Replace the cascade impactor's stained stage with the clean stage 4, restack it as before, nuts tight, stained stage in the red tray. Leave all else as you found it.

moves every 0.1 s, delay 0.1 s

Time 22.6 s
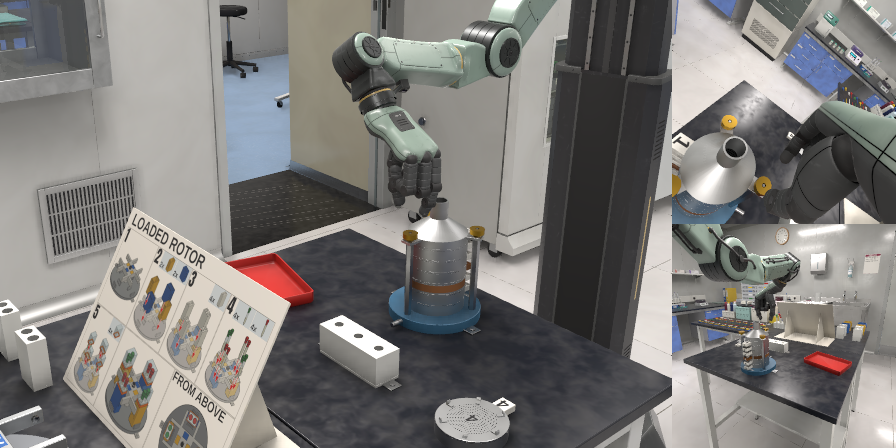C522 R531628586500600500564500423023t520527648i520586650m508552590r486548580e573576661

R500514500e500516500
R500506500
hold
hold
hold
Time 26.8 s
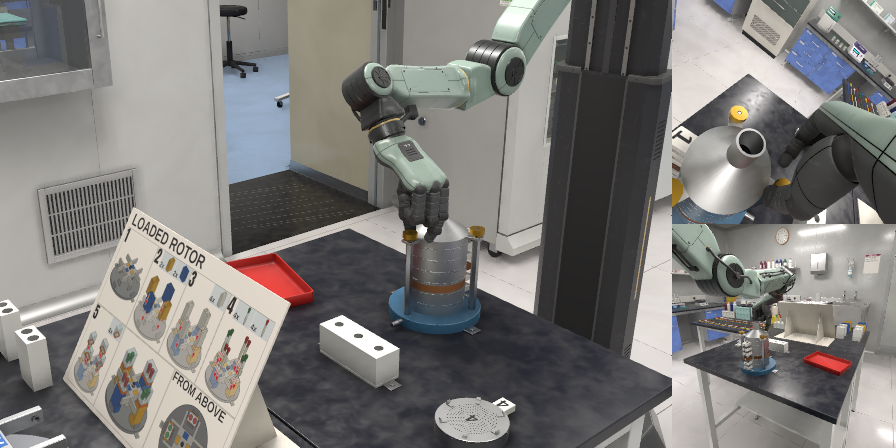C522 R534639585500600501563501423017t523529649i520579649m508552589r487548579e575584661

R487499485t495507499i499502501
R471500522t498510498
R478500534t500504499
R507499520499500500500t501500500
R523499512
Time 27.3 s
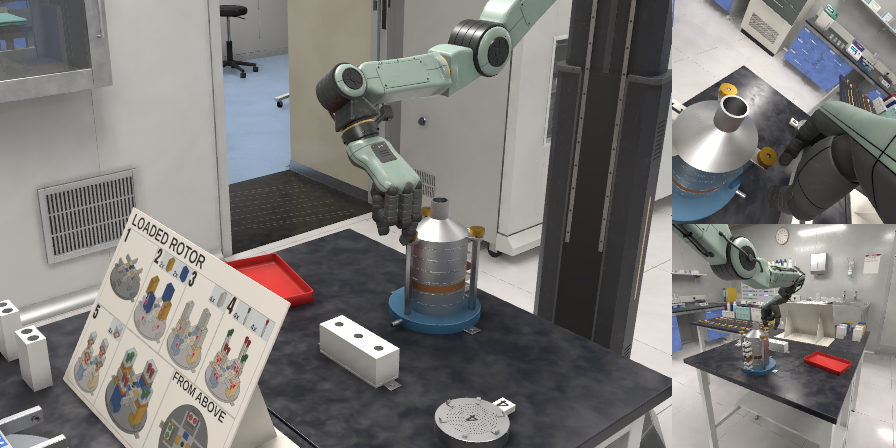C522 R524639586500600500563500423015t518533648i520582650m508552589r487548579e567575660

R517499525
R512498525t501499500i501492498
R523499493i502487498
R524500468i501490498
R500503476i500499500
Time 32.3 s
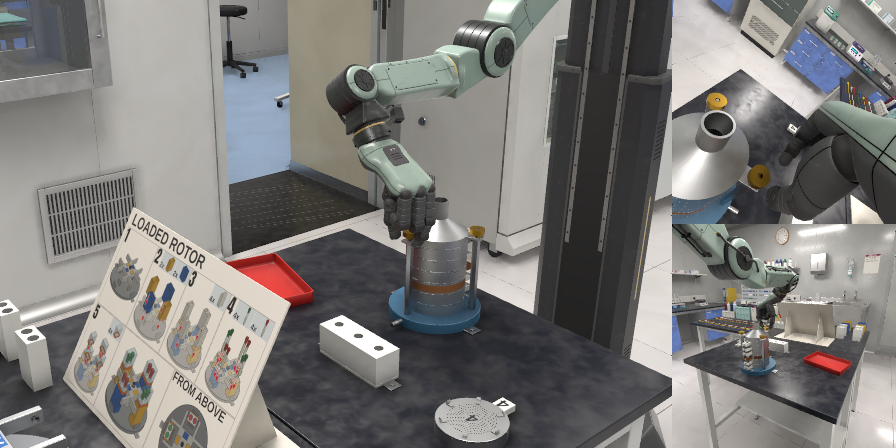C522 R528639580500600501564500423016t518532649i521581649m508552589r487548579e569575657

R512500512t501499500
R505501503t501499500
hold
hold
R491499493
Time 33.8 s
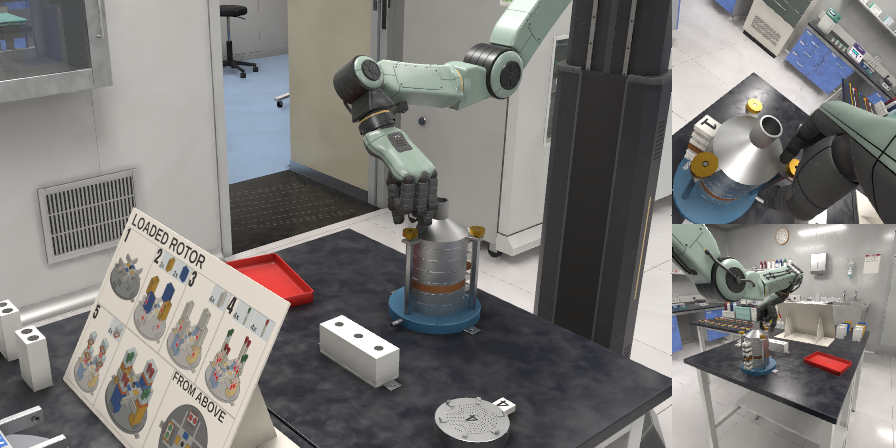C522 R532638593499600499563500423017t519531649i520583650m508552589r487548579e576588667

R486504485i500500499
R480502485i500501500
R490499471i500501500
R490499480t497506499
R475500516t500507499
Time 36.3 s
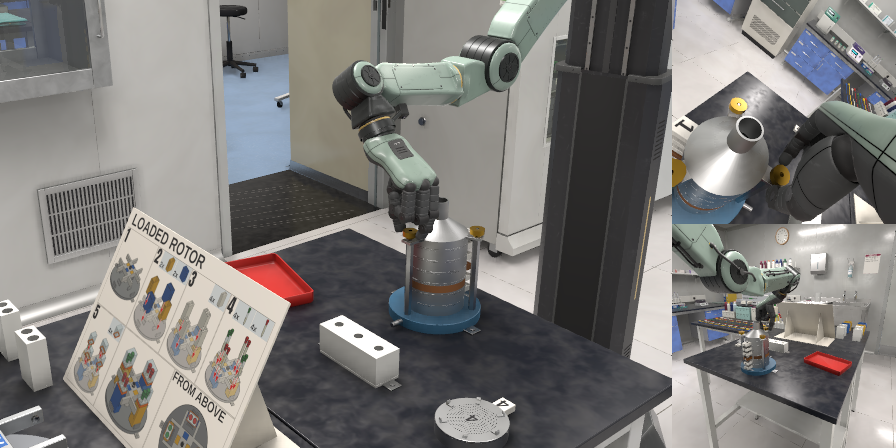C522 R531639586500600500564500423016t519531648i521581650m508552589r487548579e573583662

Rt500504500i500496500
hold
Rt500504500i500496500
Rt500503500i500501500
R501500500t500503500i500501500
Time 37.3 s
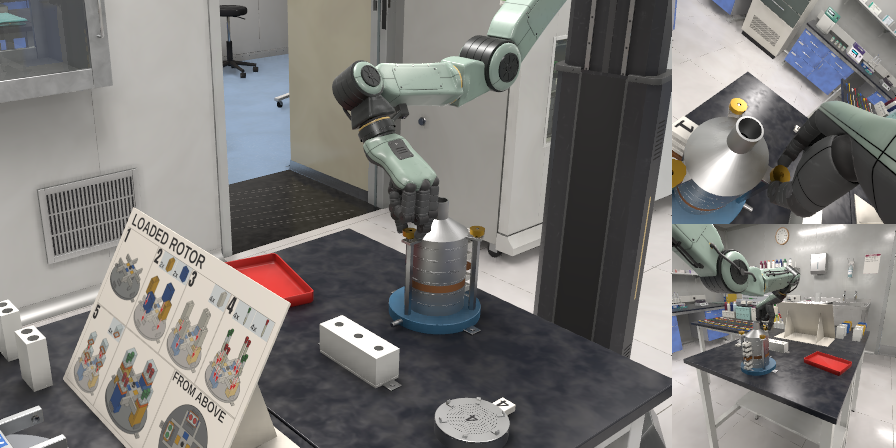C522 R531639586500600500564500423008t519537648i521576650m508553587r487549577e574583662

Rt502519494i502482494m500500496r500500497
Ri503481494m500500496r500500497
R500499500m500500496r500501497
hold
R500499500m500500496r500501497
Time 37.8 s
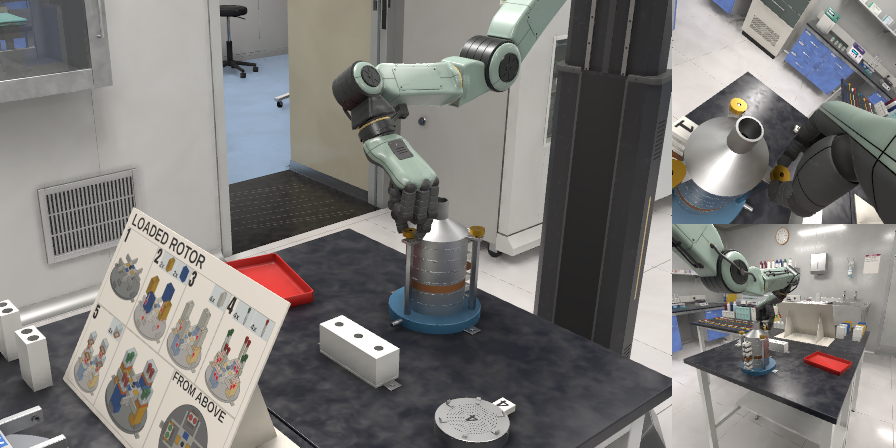C522 R531639586500600500564500423007t519538648i521576650m508553581r487549572e574583662

R500498500
R500497500500492500500m500501497r500501498
R500497500500483500500
R500497500500479500500r500502498
R500498500500478500500
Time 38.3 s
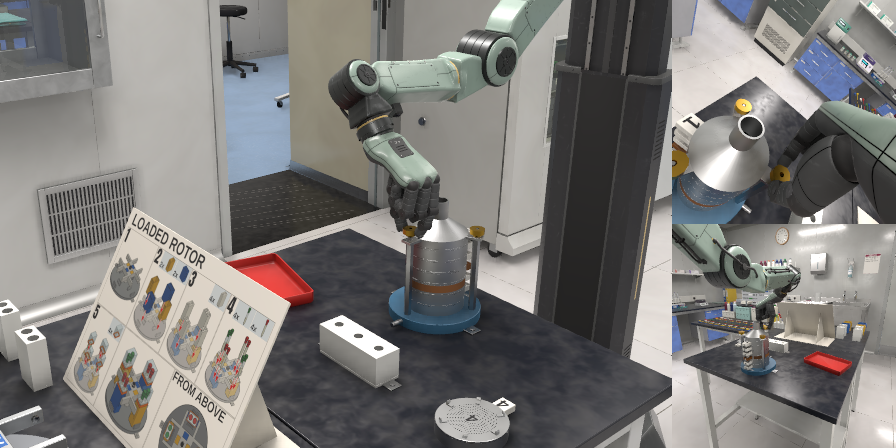C522 R531638586500600500573500431008t519538648i521576650m508554576r487551569e571578659

R500494500500485500500
R500489500500494500500
R500483501500501500500
R500478501500505500500
R496483506501512500500
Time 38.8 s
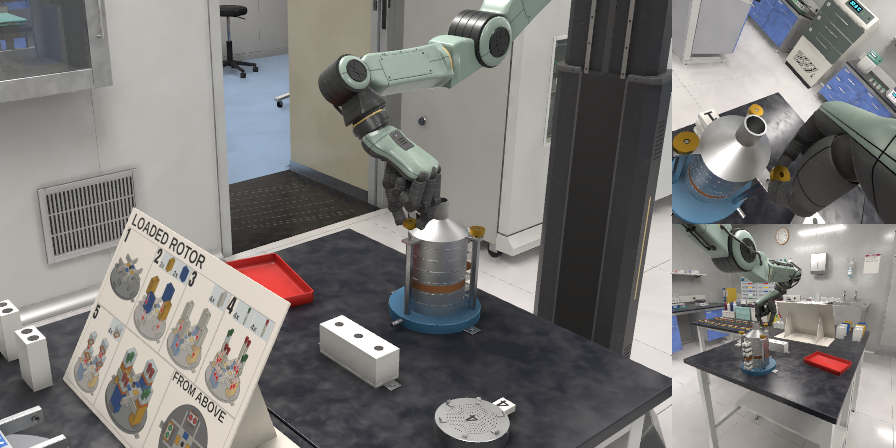C522 R531633586500600499586500448008t519538648i521576650m508554576r487552567e567570654

R490492513501520499500
R483507522500523499500
R477521529500523500500
R477530529500523500500
R480532524499523500500
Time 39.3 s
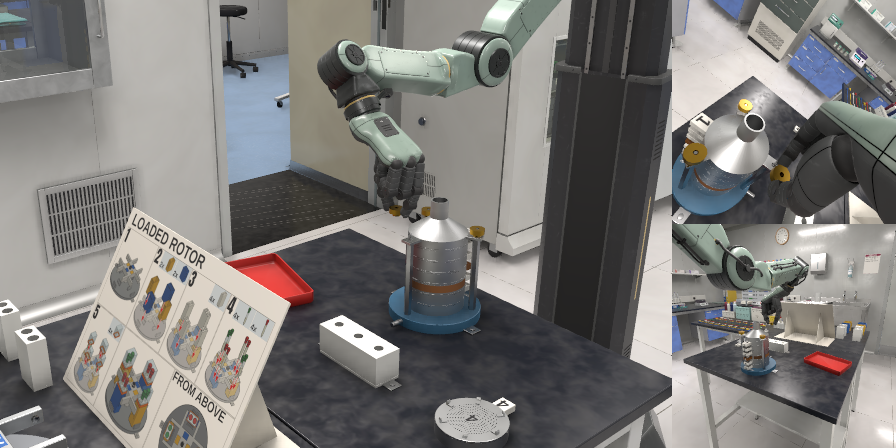C522 R524633595500600500563500422008t519538648i521576650m508554576r487552567e570582666

R484536519500524500500
R487541516500525501500
R490546513500525501500
R493550510500524501500
R494551507500522501500
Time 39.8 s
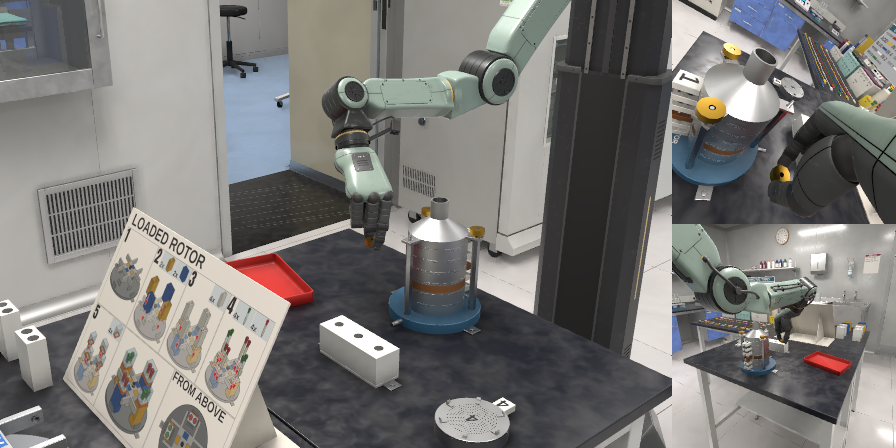C522 R515654606501600500521500402008t519538648i521576650m508554576r487552567e577594678

R496551504500520501500
R499541502500514501500
R500530501500507502500
R500519500500503502500
R501513500
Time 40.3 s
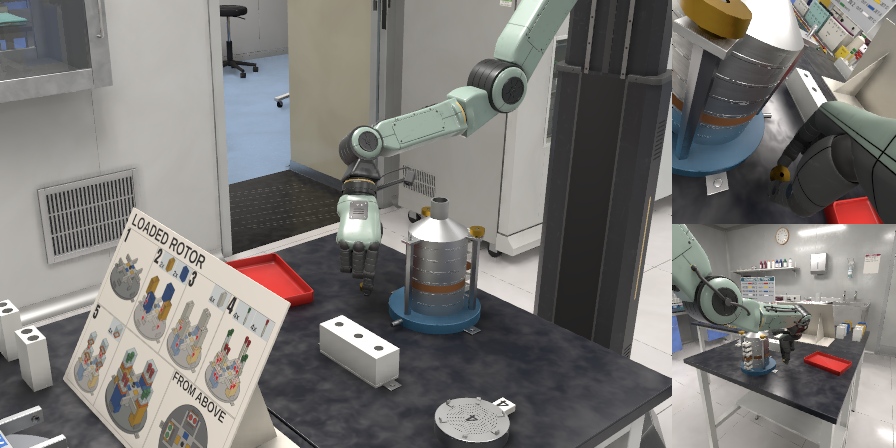C522 R513677608501600500491500400008t519538648i521576650m508554576r487552567e582598681

R500507500
hold
R501500499
hold
Rt503517495i503483495
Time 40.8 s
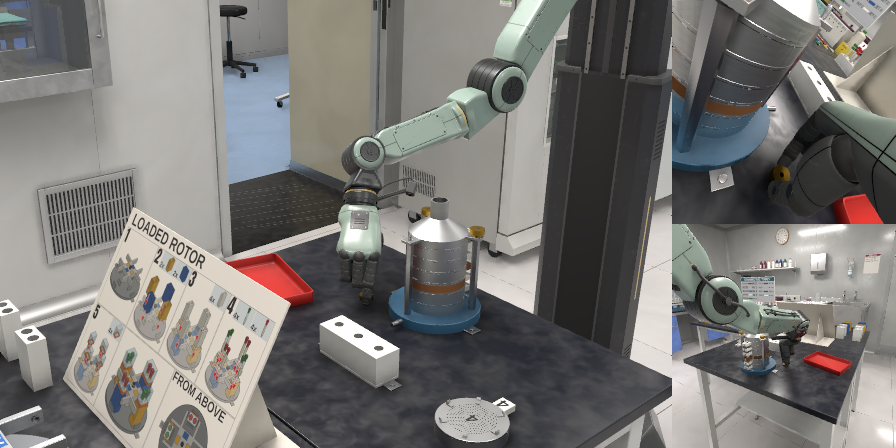C522 R513681608500600500490500400008t519538648i521576650m508554576r487552567e582598680

R500500500t501508498i501492498
Rt500499500i499500500
hold
Ri500501500
Rt500500499
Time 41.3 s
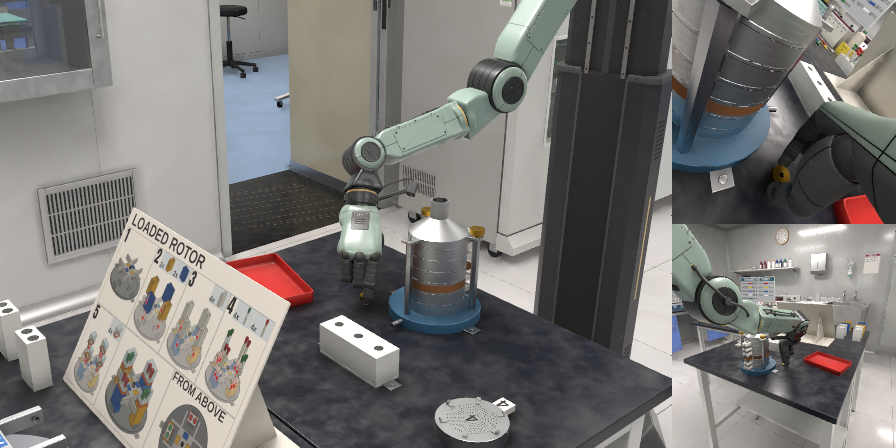C522 R513681608500600500490500400011t519536648i521577650m508554576r487552567e582598680

Rt500499500i500502500
Rt500494500i499505499m500500502r500499502
Rt500492500i499508499m500501505r500498506
Ri499506500m500499505r500499506
Rt500496501m500500507r500499507
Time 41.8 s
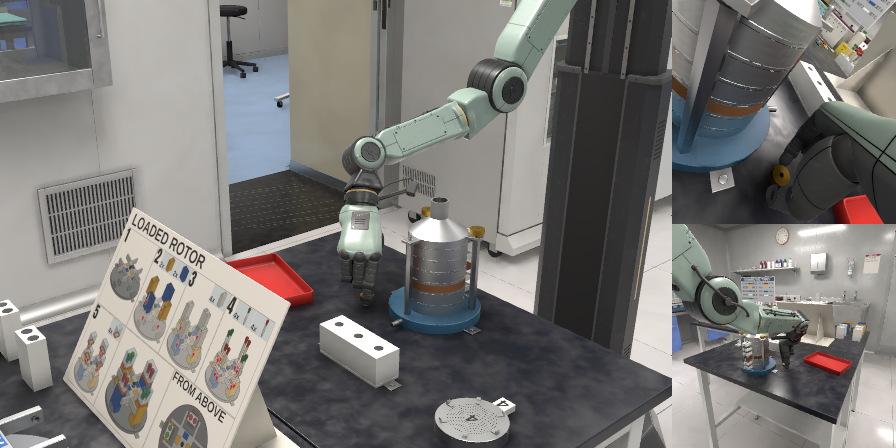C522 R513681608500600500490500400019t519530648i520583649m508554578r487551570e582598680

Rm500500507r500499506
Rm500500503r500498505
R500491500m499500503r500499503
R500480500
R500467500500501500500m500500502r500500501
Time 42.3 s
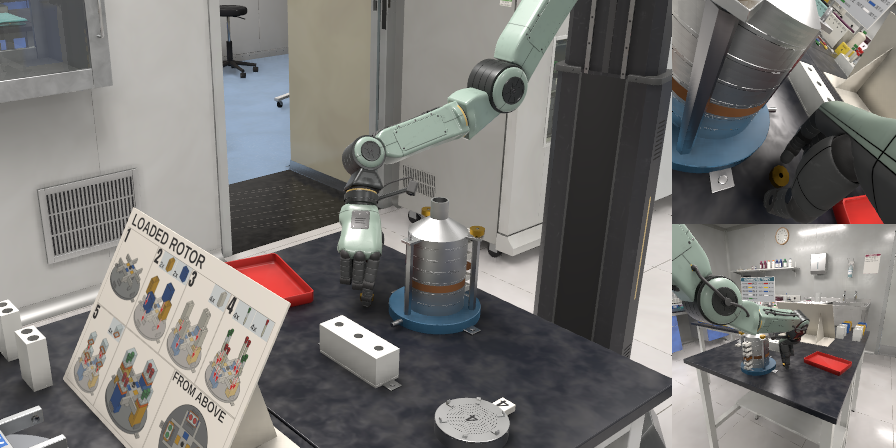C522 R513680607500600500490500400024t519526649i519586650m508553586r487548579e582598681

R500457500500502500500m500500502
R500449500500503501500
R501444500501504501500m500499501
R505441498501504501500
R510441496501504500500
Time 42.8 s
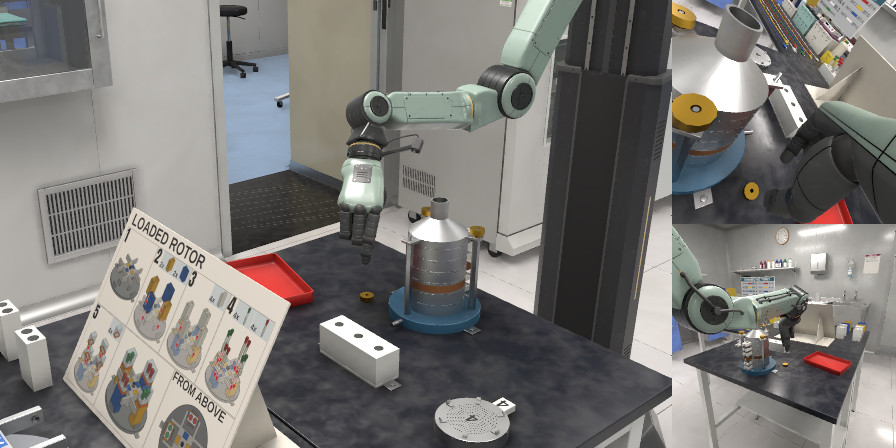C522 R513655608498600500486500401024t519526649i520586650m508553589r487548580e587602683

R519445493501505500500
R529450489501505501500
R541462485501505501500
R550475483501505501500
R554486481501504501500
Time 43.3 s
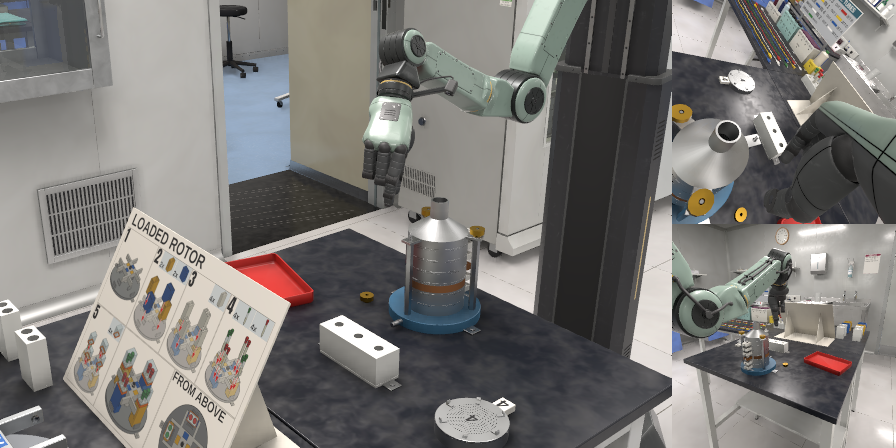C522 R526627603495600501476500403024t519526649i520586650m508552589r487548580e594604681

R557495480501504501500
R555507480500504501500
R550519482500504501500
R537527487500504500500
R518531494500503500500
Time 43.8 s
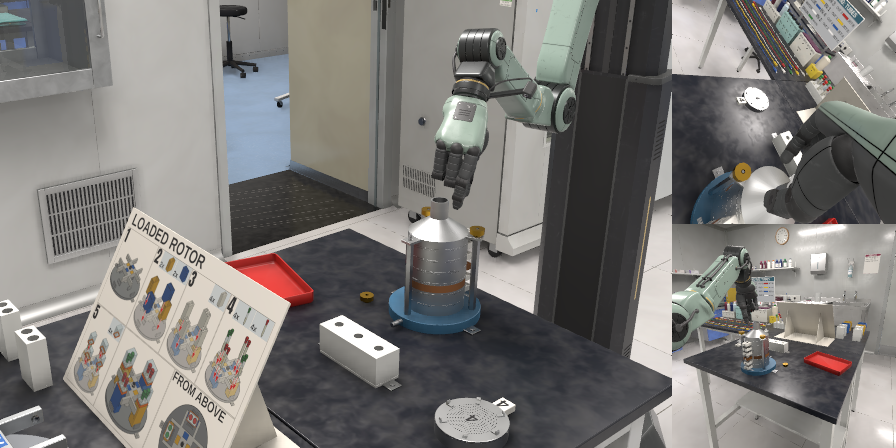C522 R556627593492600502468500405024t519526649i520586650m508552589r487548580e611610683

R505528498500502500500
R501519500
R500510500
hold
hold
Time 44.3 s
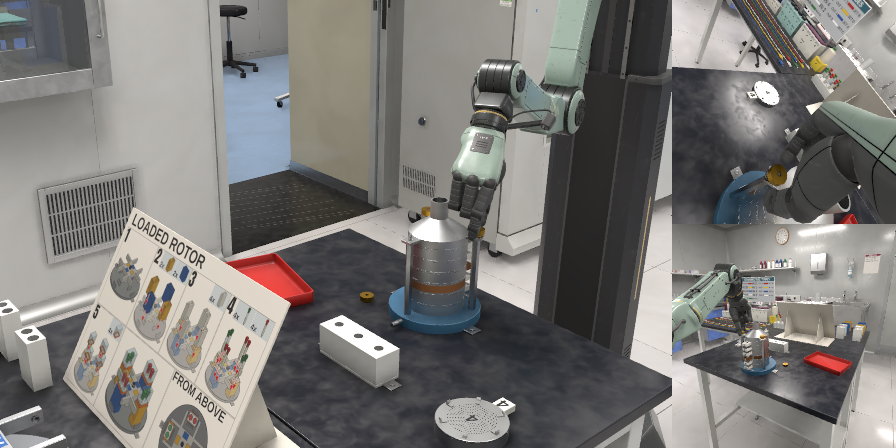C522 R561639591492600503465500407024t519526649i520586650m508552589r487548580e616612687

hold
R500500500
R506500498t500505500i500497500
R518500493t500506499i500496499
R518499485t502519495i503482496m500500498r500500498
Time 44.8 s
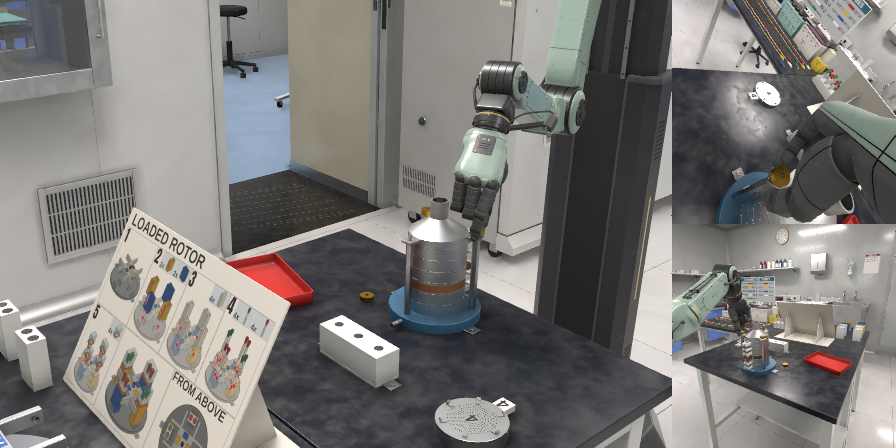C522 R563640591492600503465500406020t519529649i520585650m508552589r487548580e617612687

R505499477t500501500i500498500m500501501r500499500
R491500486t500506499i500495499m500501500r500500499
R484501511t499492502i499507502m500500501r500500501
R477499517
R468497500t495490502i499504501m500500501
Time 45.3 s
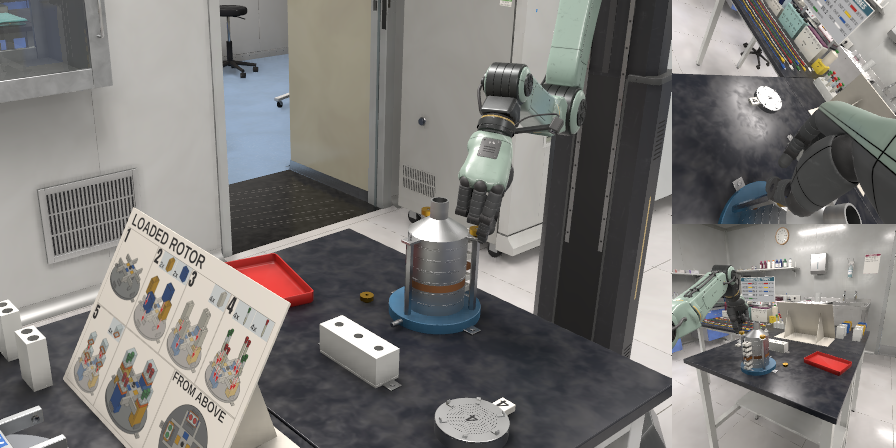C522 R562639587492600503465500406007t527539647i521579649m508552589r487548579e616611684

R473498504t488491501
R492501535t484496501
R508507542t483501500
R517505509t494501500
R524504490t499503499
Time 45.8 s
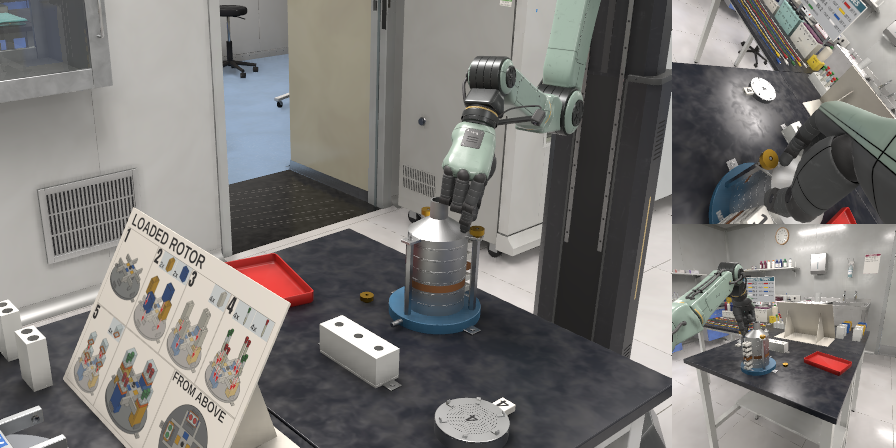C522 R558638597492600502464499407021t518527649i520582650m508553590r487548580e616613689

R536504499t501503500
R531505500t502502500i501494500
R504504474i502490499
R482499462i500496500
R478500490i499500500
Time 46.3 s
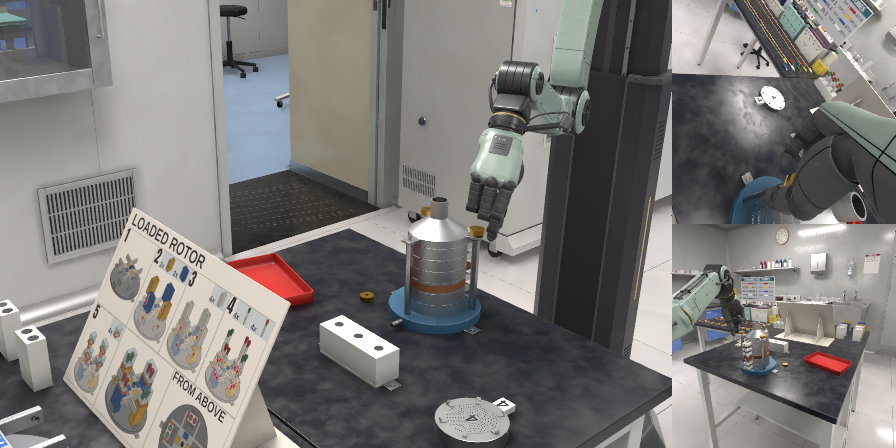C522 R567639587491600503465499406016t519531649i521580650m508553590r487548580e619613688

R477500511
R471497502t498500500i500501500
R472496500t494502500
R491498525t493511498
R511502540t496513498
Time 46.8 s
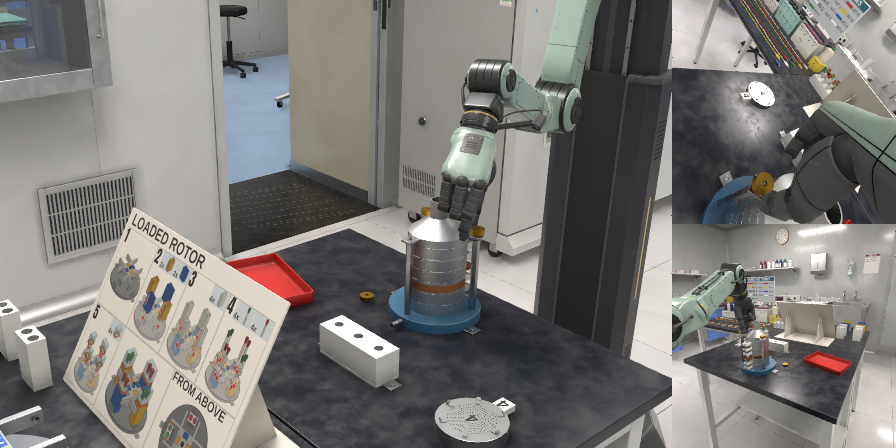C522 R555638589492600503465500406022t520526650i520581650m508553590r487548580e612610682

R520502515t500504499
R524503491t501500500
R532504497t502498500
R532505504i501494499
R510504480i502489498
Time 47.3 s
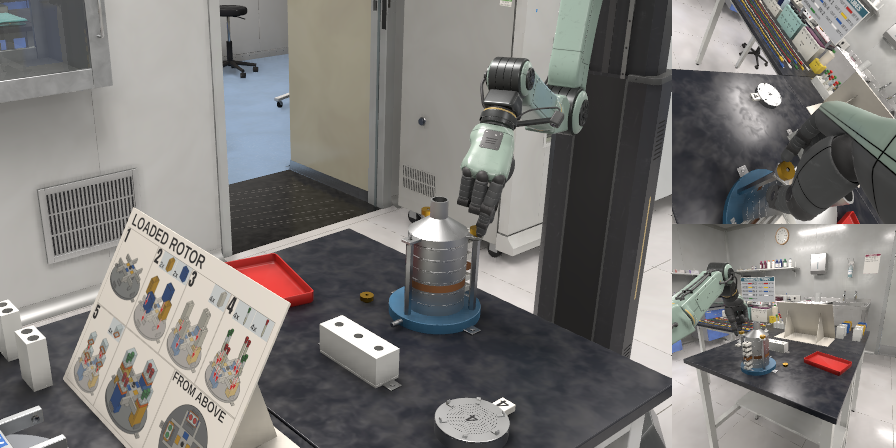C522 R567639595492600502464499407020t519532648i519589651m508553590r487548580e619613690

R487499459
R478499482i500499500
R477501511i499502501
R472498507
R470495497t494501500
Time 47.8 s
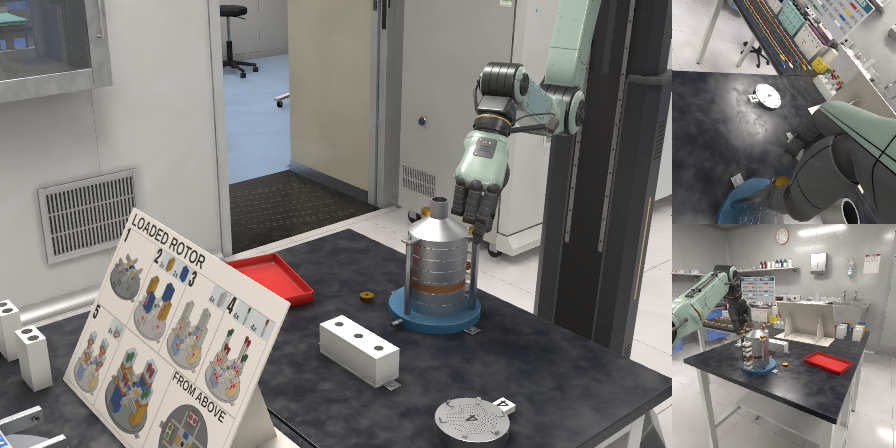C522 R561640588492600504465501406020t525528649i520581650m508553590r487548580e615611684

R487497518t493509499
R509501540t496513499
R521503521t500504500
R523502493t501500500
R530503494
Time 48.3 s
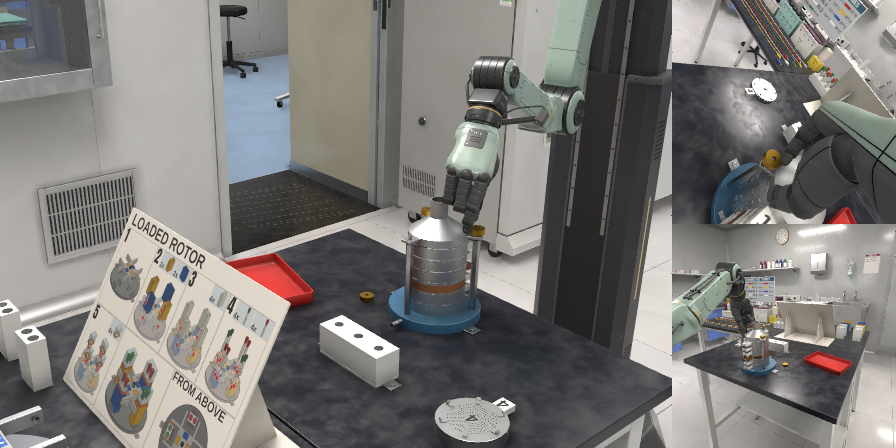C522 R560638596491600502464499407017t518533649i519585651m508553590r487548580e617613690

R534505505i501494499
R515504486i502490498
R490499460i501493498
R479498475i500499500
R477501508i499501501
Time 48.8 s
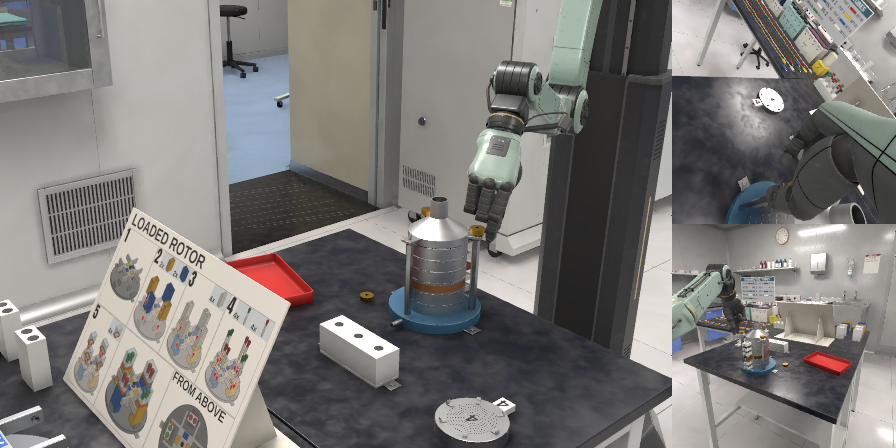C522 R566639585492600503465500406015t519532649i521580649m508553590r487548580e617612685

R473499509
R468496496
R483496512t493507499
R506499539t495513498
R520503528t499505499
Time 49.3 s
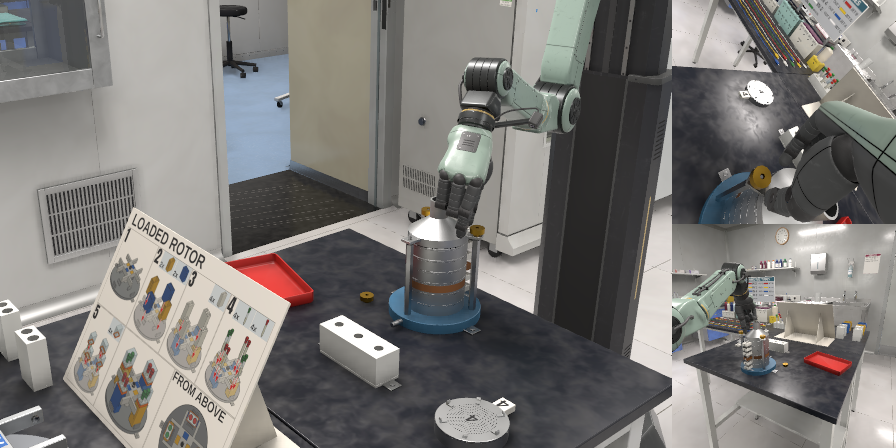C522 R555638592492600503465500406018t519530649i520581650m508553590r487548580e612611683

R521502495t501501500
R528503491t501499500
R537504505i501495499
R521504491t501499500i502490498
R493500462i501490498
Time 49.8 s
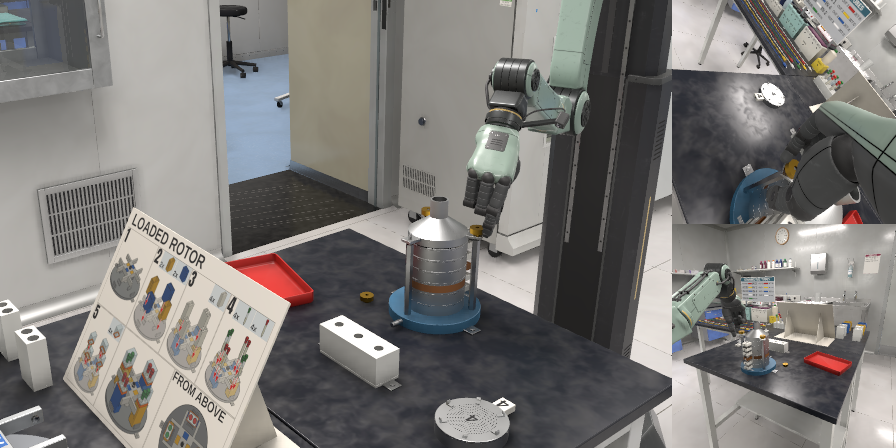C522 R569640595492600503465500406018t519531648i520584651m508553590r487548580e621614692

R479498470i500499500
R478501504
R474499511
R468496495
R480496506t494506499i500501500
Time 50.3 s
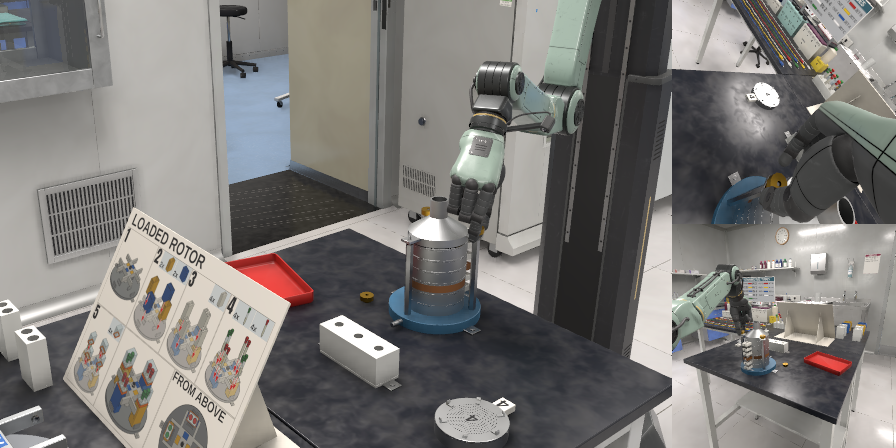C522 R558639588492600503465500406025t524523650i520580650m508553590r487548580e615611684

R502498536t495514498
R518502533t499507499
R521501500t501501500
R526503490t501499501
R536504504i501495499
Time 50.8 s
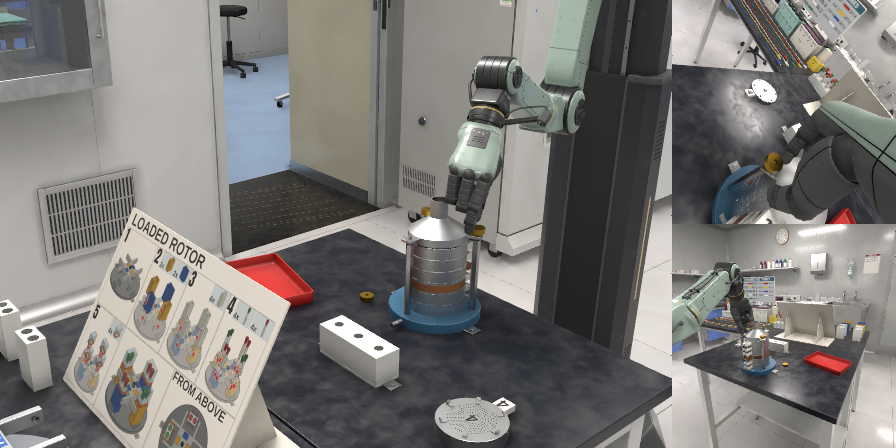C522 R561638594491600502464498407018t519532648i519587651m508553590r487548580e617613689

R525504496i501491499
R498501466i501488499
R481498464i500498500
R478500498i500501500
R475500512
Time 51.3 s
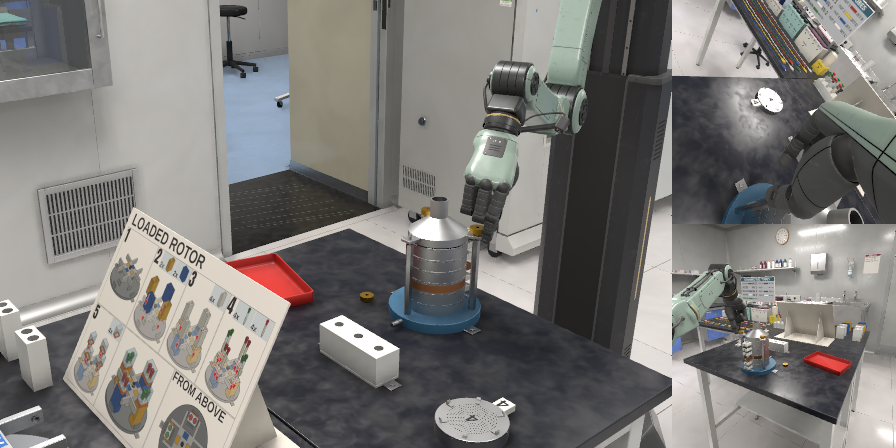C522 R564639585492600503465500406015t519531649i520580650m508553590r487548580e616611683

R469497499t497499499
R476497503t493503498
R497499531t493513498
R515503537t497510498
R521502507t500502500
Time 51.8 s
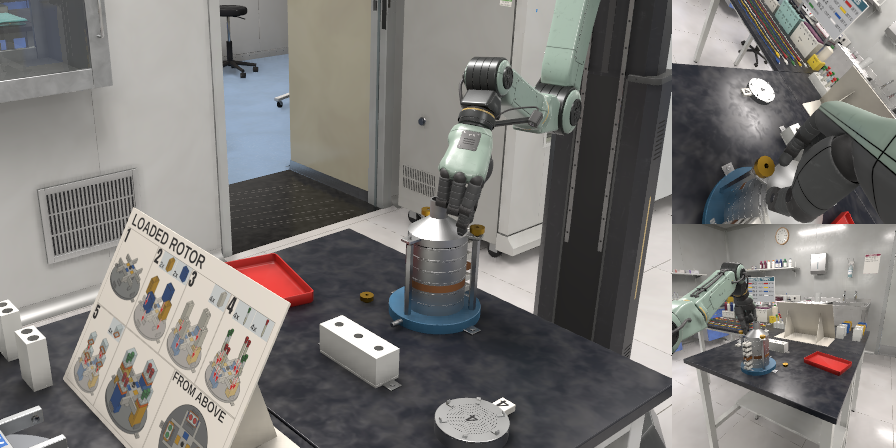C522 R556638595492600503465500406016t518531648i520581650m508553590r487548580e614612686

R525502490t502499500
R535503500t502498501
R530504505i501492499
R508502488i501488499
R487498479i500496499
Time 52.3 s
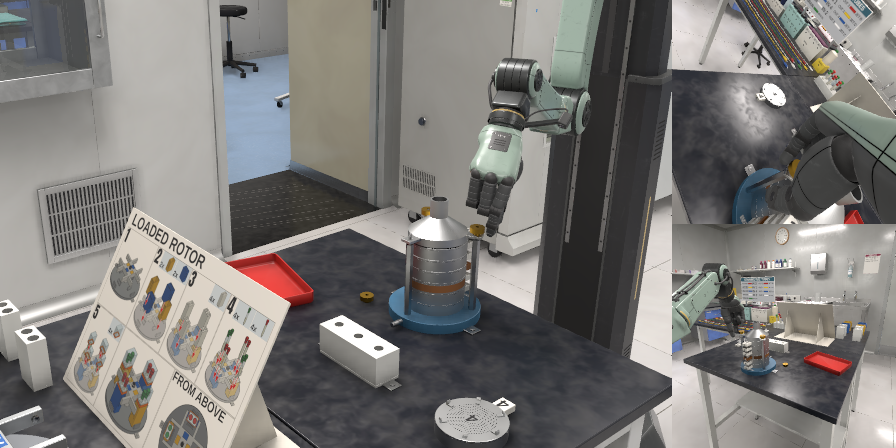C522 R569639594491600503465500406017t519531649i520582650m508553590r487548580e621614692

R477500491i499500500
R479502503i500502500
R490500505
Ri500501500
hold
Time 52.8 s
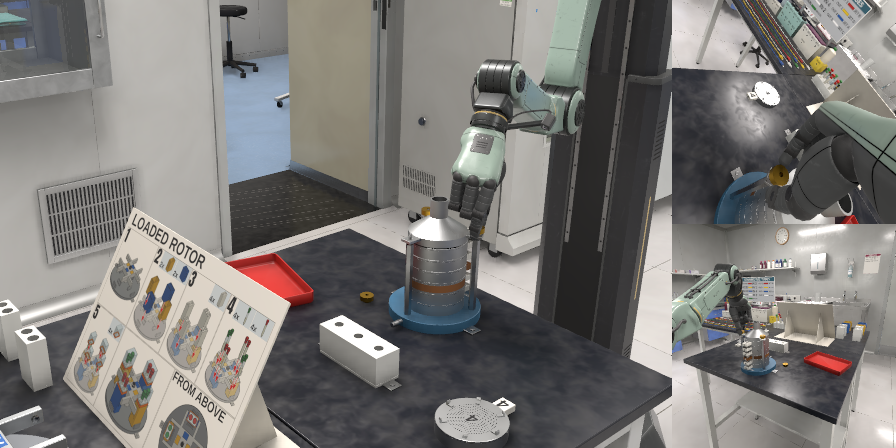C522 R561639591492600503465500406017t519531649i520581650m508553590r487548580e616612687

hold
R499501499
hold
R499500500
hold
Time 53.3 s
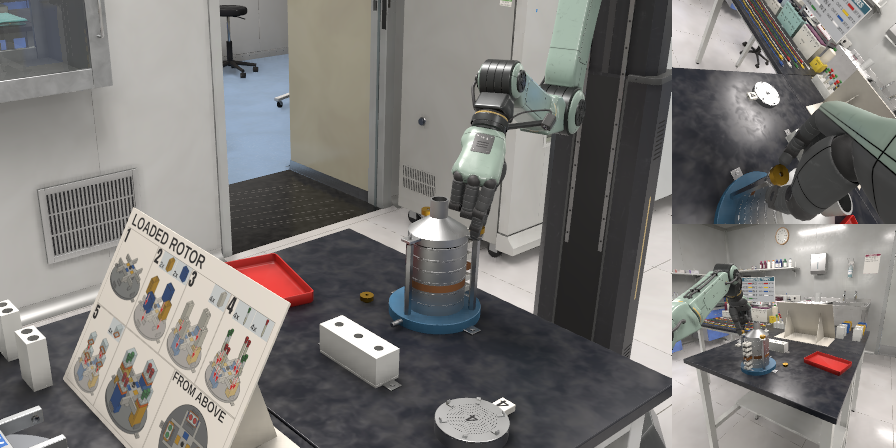C522 R561639591492600503465500406017t519531649i520581650m508553590r487548580e616612687

R500500499
hold
hold
R511500496
R520500491
